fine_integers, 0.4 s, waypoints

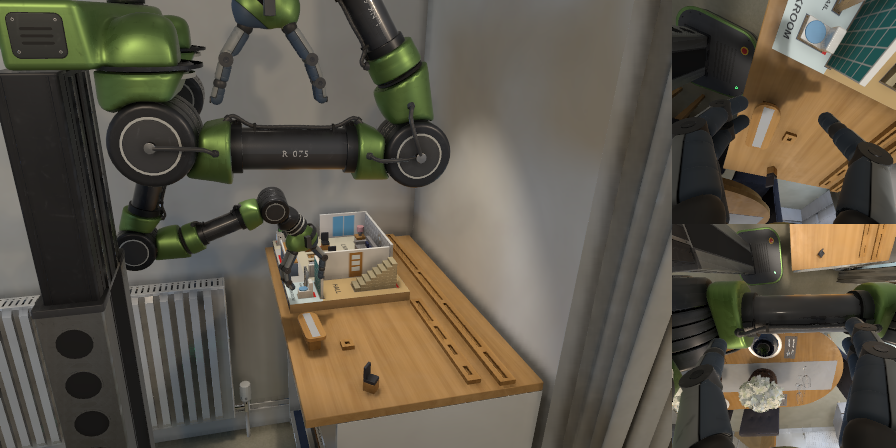R 243 -239 1540, 0 0 -100, 100 0 0, 126, tips 0 -75 146, 12 74 147, -12 74 147. L 366 224 985, 6 -7 -100, 95 32 4, 77, tips 0 48 146, 12 -47 147, -12 -47 147. Base. Camera 169 -982 1636, 21 90 -37, 97 -22 1
24269,-23909,153989,-22201,-22205,21,12610,0,-7484,14559,1151,7362,14675,-1151,7362,14675,36571,22444,98509,17781,24785,-325,7738,0,4782,14572,1151,-4672,14675,-1151,-4660,14677,0,0,0

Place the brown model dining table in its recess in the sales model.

24281,-23902,153989,-22207,-22209,30,12610,0,-7483,14560,1151,7360,14675,-1151,7360,14675,36405,12447,92783,20551,21939,-1730,7690,0,4806,14572,1152,-4708,14675,-1151,-4726,14670,3,-13,-4
